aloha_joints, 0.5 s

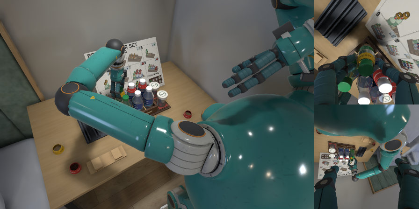R joints 139 28 -28 123 109 -97 21, 107 92 525, 33 54 -78, -59 76 28, 126, tips 0 -75 146, 12 74 147, -12 74 147. L joints 82 67 -67 90 -89 88 6, 516 285 158, 0 -1 -100, 82 -58 1, 50, tips 0 34 145, 12 -33 147, -12 -33 147. Torso joints 472. Base. Camera -110 411 775, 58 -32 -75, -39 -92 9
[1.433, 1.167, -1.162, 1.579, -1.555, 1.527, 0.110, 0.40, 0.000, 0.034, 0.145, 0.012, -0.033, 0.147, -0.012, -0.033, 0.147, 2.427, 0.480, -0.497, 2.143, 1.898, -1.689, 0.364, 1.00, 0.000, -0.075, 0.146, 0.012, 0.074, 0.147, -0.012, 0.074, 0.147, 0.472, 0.000, 0.000, 0.000]

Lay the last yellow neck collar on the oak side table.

[1.430, 1.166, -1.163, 1.581, -1.558, 1.523, 0.111, 0.31, 0.000, 0.027, 0.144, 0.012, -0.028, 0.146, -0.012, -0.027, 0.146, 2.427, 0.480, -0.497, 2.143, 1.898, -1.689, 0.364, 1.00, 0.000, -0.075, 0.146, 0.012, 0.074, 0.147, -0.012, 0.074, 0.147, 0.472, 0.000, 0.000, 0.000]
